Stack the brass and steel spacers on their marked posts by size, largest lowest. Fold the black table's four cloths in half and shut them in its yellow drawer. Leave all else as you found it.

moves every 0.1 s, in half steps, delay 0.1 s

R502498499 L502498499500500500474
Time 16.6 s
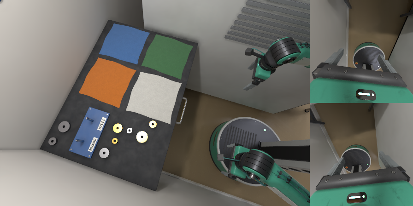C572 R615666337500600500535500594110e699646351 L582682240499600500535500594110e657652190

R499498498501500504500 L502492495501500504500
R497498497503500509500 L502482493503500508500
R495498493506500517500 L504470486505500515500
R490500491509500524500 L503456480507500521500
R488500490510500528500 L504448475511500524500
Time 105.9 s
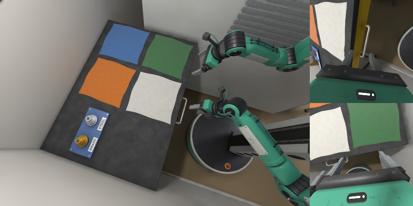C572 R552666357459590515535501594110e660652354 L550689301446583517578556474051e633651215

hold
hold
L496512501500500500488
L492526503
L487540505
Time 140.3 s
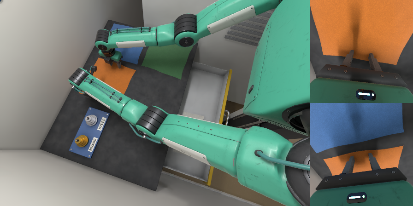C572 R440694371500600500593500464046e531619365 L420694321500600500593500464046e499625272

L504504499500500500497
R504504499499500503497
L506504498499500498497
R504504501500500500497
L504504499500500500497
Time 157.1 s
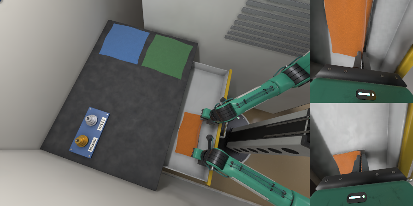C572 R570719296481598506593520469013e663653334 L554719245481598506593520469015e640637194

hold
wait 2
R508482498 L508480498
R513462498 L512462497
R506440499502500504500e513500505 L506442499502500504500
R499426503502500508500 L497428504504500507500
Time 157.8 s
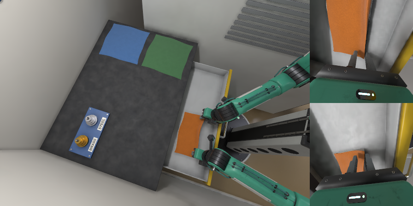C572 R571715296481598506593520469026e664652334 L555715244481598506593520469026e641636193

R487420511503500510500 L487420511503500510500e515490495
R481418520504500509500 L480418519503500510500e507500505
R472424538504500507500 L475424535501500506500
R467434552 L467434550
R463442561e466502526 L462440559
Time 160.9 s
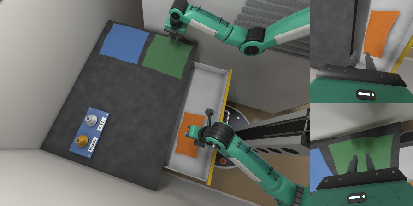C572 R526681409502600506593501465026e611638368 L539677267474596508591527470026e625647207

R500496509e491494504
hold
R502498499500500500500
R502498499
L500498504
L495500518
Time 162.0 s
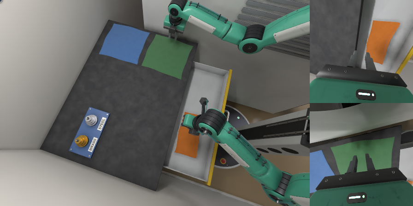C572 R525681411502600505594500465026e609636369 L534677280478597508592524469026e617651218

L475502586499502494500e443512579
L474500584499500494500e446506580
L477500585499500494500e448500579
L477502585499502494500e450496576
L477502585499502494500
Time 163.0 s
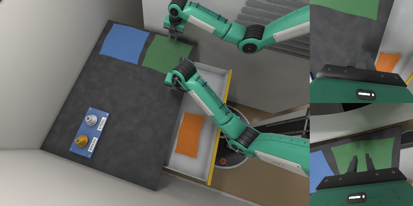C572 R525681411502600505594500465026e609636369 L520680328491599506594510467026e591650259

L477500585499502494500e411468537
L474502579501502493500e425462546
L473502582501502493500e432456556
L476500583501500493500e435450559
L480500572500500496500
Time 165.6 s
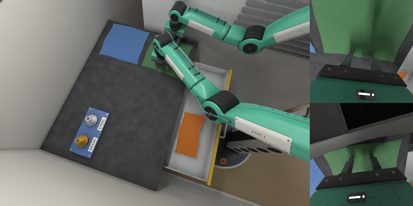C572 R527693412501600500593500463050e610637369 L508692365501600500593499463051e559627287

R503508496 L503508496501500502500
R501504497 L501506497
R501504497 L501502497
L501502497
L501502497500500500497
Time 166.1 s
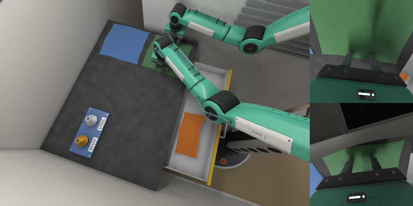C572 R527695412500600500593500463050e610637369 L508694365500600500593500463051e559627287

L501502497499500498496
hold
L501502497500500500503
hold
hold
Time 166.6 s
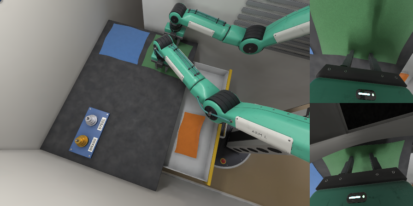C572 R527695412500600500593500463050e610637369 L508694365500600500593500463049e559627288

L501502497
hold
R501504497498500501497 L501502497500500500497
hold
R501504497500500500497
L501502497499500498497
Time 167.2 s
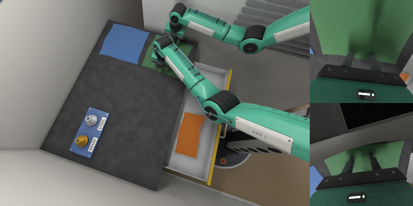C572 R527695412500600500593500463046e610637369 L508694365500600500593500463047e559627288

R501504497500500500497
L503502496500500500497
R501504497500500500497
L503502496499500498497
R504504498500500500497
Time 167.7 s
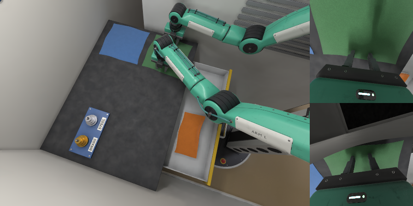C572 R527695412500600500593500463042e610637369 L508694365500600500593500463040e559627288

L503502496500500500497
R501504497500500500497
L503502496500498500497
R503504496500500500497
L503502496499500498497
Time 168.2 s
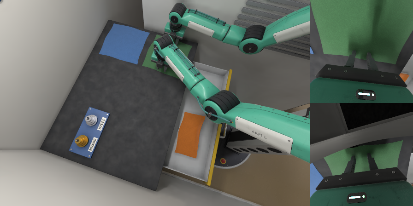C572 R527695412500600500593500463035e610637369 L508694365499600500593501463034e559627287

R502504499500500500497
L504502498500500500497
R502504499500500500497
L503502496499500498497
R503504496500500500497
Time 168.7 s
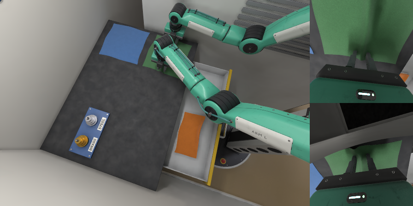C572 R527695412500600500593500463031e610637369 L508694365500600500593500463027e559627288

L501502497500500500497
R501504497500498500497
L503502496500500500497
R502504499500500500497
L501502497499500498497
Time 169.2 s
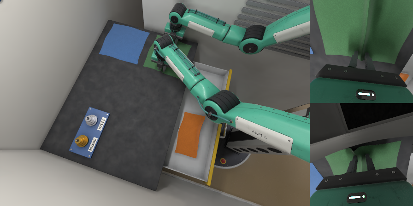C572 R527695412500600500593500463025e610637369 L508694365499600500593501463022e559627288

R504504498500500500497
L503502496500500500497
R502504499500500500497
L503502496500500500497
R501504497500500500497
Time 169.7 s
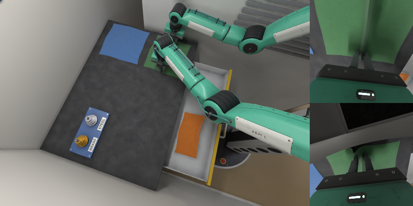C572 R527695412500600500593500463020e610637369 L508694365500600500593500463014e559627288

L501502497499500498497
R502504499500500500497
L503502496500500500497
R504504498500500500497
L503502496500500500497
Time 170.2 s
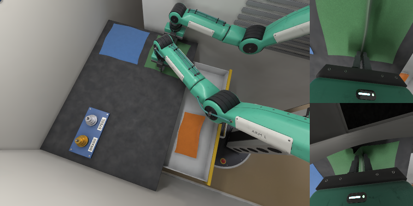C572 R527695412500600500593500463014e610637369 L508694365500600500593500463008e559627288

R504504498500500500497
hold
R501504497500500500497
hold
R501504497500500500497
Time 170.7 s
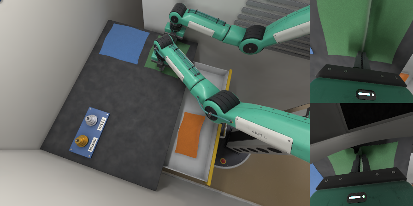C572 R527695412500600500593500463009e610637369 L508694365500600500593500463003e559627288

hold
hold
hold
R502494499501500502497 L501492497500500500497
R502482499 L503480496
R502464499502500504500 L501464497501500502500
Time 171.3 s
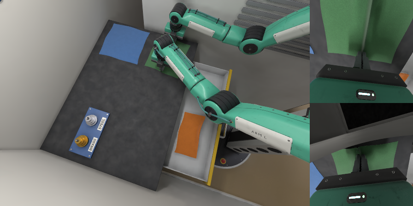C572 R527694412500600500593501463003e611638369 L508693365500600500593500463003e559627287

R503452496 L501452497502500504504
R505446496502500504500 L503446496503500505500
R503444496501500506504 L505444496503500505500
R505444496503500510500 L505444496502500508500
R504444494505500511500 L504444494503500512500
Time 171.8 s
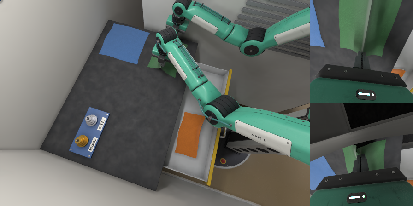C572 R527681411495600502593506463003e612639368 L508680365495600502593505463003e560630284

R505442493506500513500 L507444492504500513500
R506444490504500513500 L508444489506500513500
R509450491503500512500 L507450492505500511500
R507456492504500509500 L505458493503500512500
R505468496504500507500 L504468494503500510500
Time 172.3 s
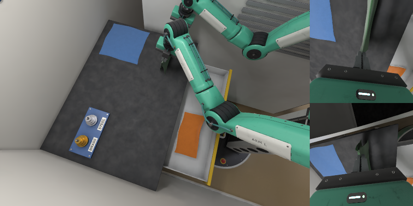C572 R529666410483598506591518464003e616642365 L510666363484598507591518463003e562633279

R503478496503500505500e504502505 L503478496503500505500
R503488496502500504500e504500507 L503488496
hold
hold
L502498499
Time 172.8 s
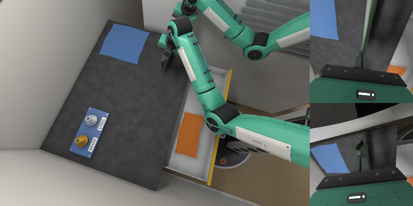C572 R529663409480598508591522464003e618642364 L510662362480598508591521464003e562634278

hold
hold
R501496497
R500496496
L501498497
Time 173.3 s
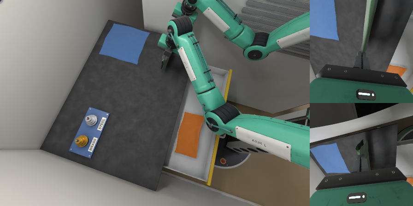C572 R529663409480598508591522464003e618642364 L510662363480598508591521464003e562634278

hold
hold
hold
hold
hold
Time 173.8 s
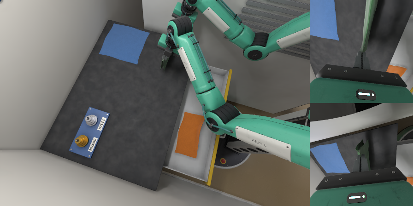C572 R529662409480598508591522464003e618642364 L510662363480598508591521464003e562634278

hold
R510498488501500502500 L510498488501500502500
R520498477502500504500 L520498477502498504500
R529498464503498505500 L532498464501498506500
R535496454502498508500 L539498456502498508500
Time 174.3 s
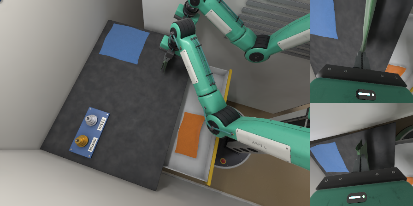C572 R532663406478597509590524464003e620644362 L513662360478597508591523465003e564636276

R542498448502498508500 L542498450504498509500
R542498446503498510500 L545498447504498507500
R542500446504496509500 L547500446502498508500
R543500448504496507500 L547500446502496508500
R543498448502498508500 L548500448502496508500
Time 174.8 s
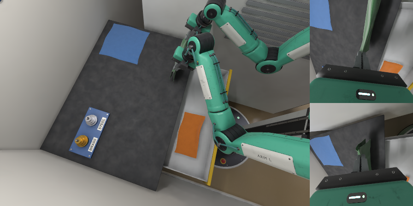C572 R543662392470595511589532468003e634650351 L525662346470595511589532467003e572645261

R542498446503498510500e560512464 L547500446503498510500
R542500446503498510500 L547500446503498510500e540520445
R543502448503498510500 L547500446504498507500
R537508453503498510500 L543506452504498507500
R532518460504498507500 L537514457502498508500
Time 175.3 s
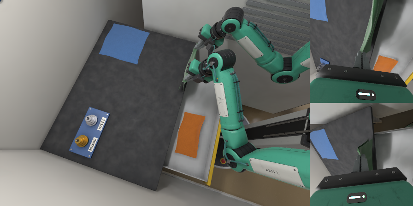C572 R554663378461591513586541470003e651653340 L537662331463592513587540470003e583651245

R525534470502498504500 L530526465501498506500
R518546478500498500500 L524538472501498502500
R511556486 L515552481
R506564490499500498500 L509564487499500498500
R505566493e521498501 L507568492
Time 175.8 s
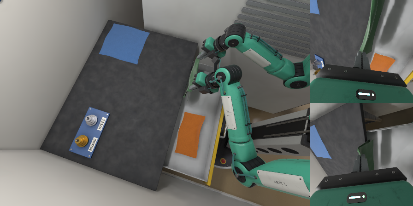C572 R559675371460591513586542472003e664652333 L544673324460590513586543472003e590653233

R507566492499500498500e521498501 L507568492499500498500
R513564491499500498500e519498497 L511566490499500498500
R522560487498500496500e523498493 L519564489500500496500
R535554485497500495500e530496492 L533556486499500494500
R545548482499500494500e535494490 L545550482499500494500
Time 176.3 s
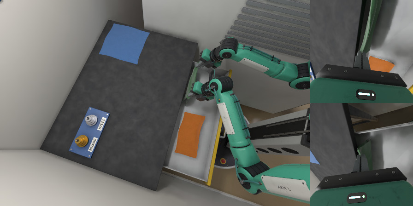C572 R562693369463592512587539471003e670652332 L547691321462592512587540472003e594653227

R551546482498500492500e537492489 L550548480498500492500
R551546482497500490500e533492490 L552550479496500491500
R549548482497500490500e530494492 L551550482496500491500
R548550481497500490500e530494492 L551550482497500490500
R550548480495500489500 L551548482497500488500
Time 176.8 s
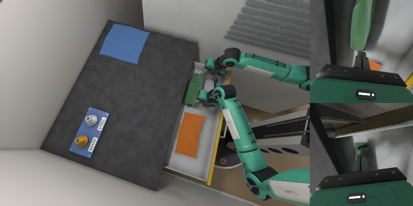C572 R576706364470595510590531471003e679650329 L560706316470595509590532470003e602652222

R550546480495500489500 L552548479497500488500
R546542484497500490500 L547544482497500488500
R539538485497500490500 L541538484497500490500
R530528488498500492500 L530528489498500492500
R521518492499500494500 L521518492499500494500
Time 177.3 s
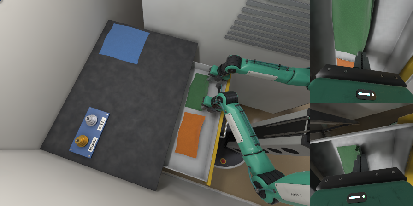C572 R587718359479598507593522470003e685648327 L572718312479598507593522470003e607652219

R511508495 L511508495
R504502498
R502500499 L502500499
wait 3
L501498502
R501500502
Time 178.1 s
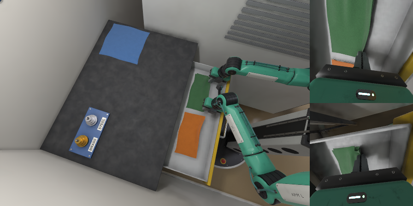C572 R589720359481598507593520470003e686648326 L574720311481598506593520470003e608652219

hold
hold
hold
R502500499500500500523 L502498499500500500523
hold
hold
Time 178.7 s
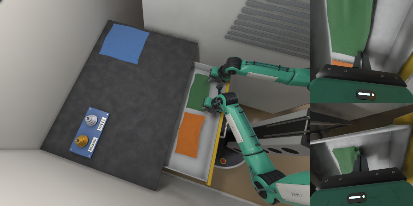C572 R589720359481598506593520470013e686648327 L574720311481598506593520470017e608652219

hold
hold
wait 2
R507480496 L507482496
R511460495 L512464497
R507440496501500506500e523492493 L508444498501500506500
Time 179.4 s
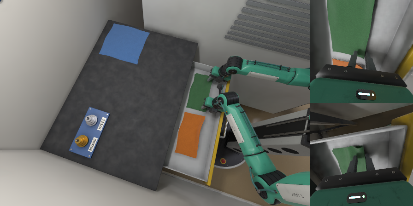C572 R590718359481598506593520470026e687648326 L575717311482598506593519470026e609652219

R500426500503500512500e524492495 L498428501503500510500
R488418508503502512500e514494497 L487418506503500512500
R477418516503502512500 L476418514503500512500
R462424527 L461426526502500508500
R451430535 L451434535
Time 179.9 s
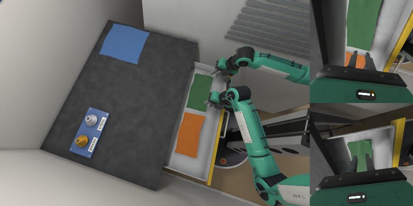C572 R587697361472596509591529470026e691646325 L572697313473596509591529470026e609651217

R442432542 L442438542
R443436543 L441438542
R445438543e425520541 L440438541
R442440542 L442442540
R441446542501498497500 L440448541
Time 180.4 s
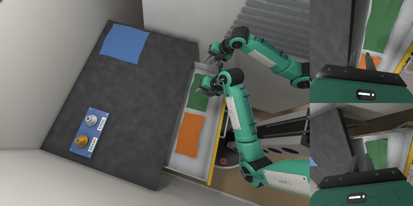C572 R571679372472596509591529470026e672652333 L556680324472596509591529470026e598653232

R434454543500498496500 L436454542499500498500
R430464543499500494500 L430462543497500495500
R426472545498500492500e400492551 L427470542497500490500
R424476544497500490500e400486556 L425474541497500490500
R424478544497500490500 L425476543497500490500
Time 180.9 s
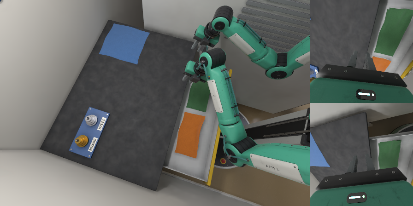C572 R552669385478597508592523470026e646652345 L536670336478597507592523470026e584650250

R425478543497500490500 L427478542497500490500
R425476543498500492500 L425478541498500492500
R424476544498500492500 L425476541498500492500e445460565
R423478542497500490500 L425476541498500492500
R424478544497500490500 L425478543497500490500
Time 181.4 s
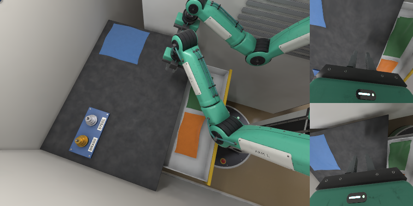C572 R531664397488599504594513469026e620644358 L515664349487599504594514469026e568641268

R424476544498500492500 L423476542497498490500
R424476544498500492500 L425476541498500492500
R425476543498500492500 L426476541498500492500
R434478539497500495500 L434478537498500492500
R443482533497500495500 L443480530497500495500
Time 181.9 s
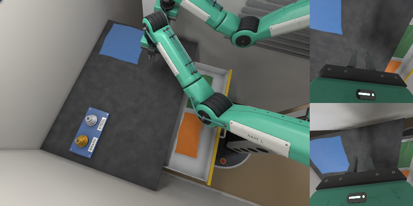C572 R509658409497600501595503469026e596627370 L494658361497600501595503469026e552624284

R459486525500500496500 L458484523498500496500
R472488516501500497500 L471488514
R488492508 L487492504502498499500
hold
hold
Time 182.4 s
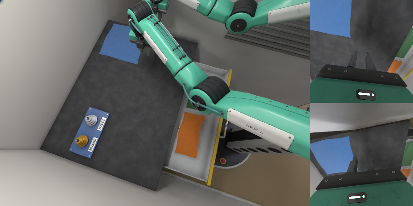C572 R500656415500600500595500469026e585613377 L485656366501600500595499470026e544610292

hold
hold
hold
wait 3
R501502497 L501502497
R501512497e495504509 L501514497e496504506
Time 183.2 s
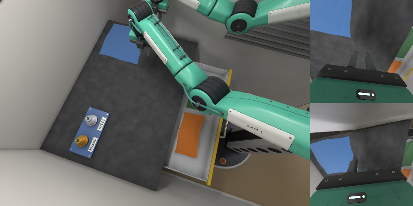C572 R500656415500600500595500469026e586613377 L485656366500600500595500470026e544610292

R503528496e495522509 L503528496e496522506
R504542498e496532506 L503542496e498532505
R501546497e495532503 L501546497e498532505
R502542499e495532503 L503544496e496530506
R503538496e495530503 L503538496e495530504
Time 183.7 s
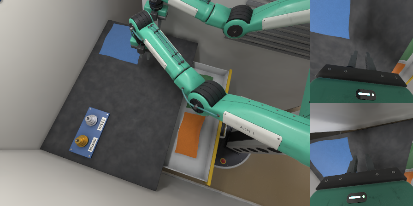C572 R500666415500600500595500469026e586621377 L485666366500600500595500470026e544618292

R503532496e495530503 L503532496e495528504
R501532497e493528504 L504532498e496528506
R502534499e493530504 L502534499e496528506
R502536499e495532503 L501536497e496530506
R502532499e495532503 L501532497e495530504
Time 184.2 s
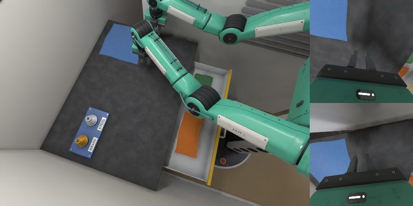C572 R500677415500600500595500469026e586631377 L485677366500600500595500470026e544628292

R503522496e493530504 L504524498e494530505
hold
hold
R502496499
hold
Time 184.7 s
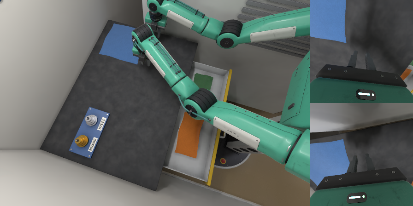C572 R500681415500600500595500469026e586638377 L485681366500600500595500470026e544635292

hold
hold
B506500500
B515500500
B525500500
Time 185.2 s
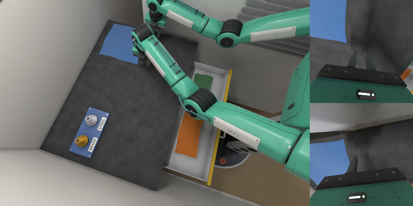C572 R499680415500600500595500469026e585638378 L485680366500600500595500470026e543635293

L496504500 B533500500
B541500500
B545500500
B547500500
B547500500
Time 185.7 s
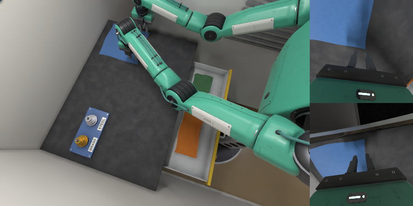C572 R480681425500600500595500469026e568637387 L465681376500600500595500470026e526635302

B545500500
B541500500
B535500500
B527500500
B516500500
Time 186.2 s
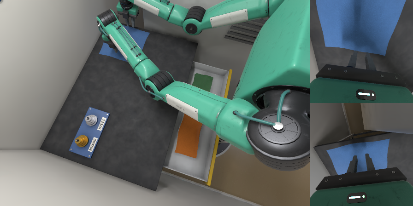C572 R460681435500600500595500469026e548638397 L445681386500600500595500470026e505635312

B507500500
hold
hold
hold
hold
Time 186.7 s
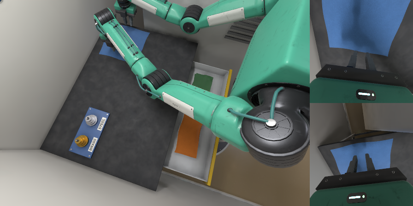C572 R458681436500600500595500469026e544638399 L444681387500600500595500470026e502635314

hold
hold
hold
hold
hold
